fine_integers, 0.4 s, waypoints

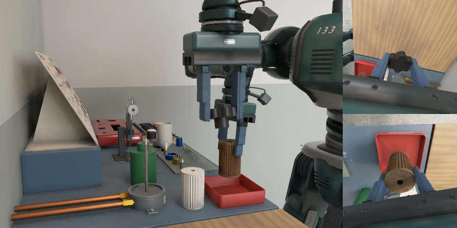R 376 45 1008, 10 2 -99, -23 97 0, 54. L 525 318 1144, -1 0 -100, 100 4 -1, 44. Base. Camera 733 782 1216, -26 -95 -15, -96 26 0
37642,4506,100832,-3571,30206,177,5407,52539,31840,114438,-21671,-22653,127,4400,0,0,0

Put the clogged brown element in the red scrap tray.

37634,4503,98598,-3563,30200,186,4422,52544,31843,114440,-21642,-22675,148,3328,-5,-3,1
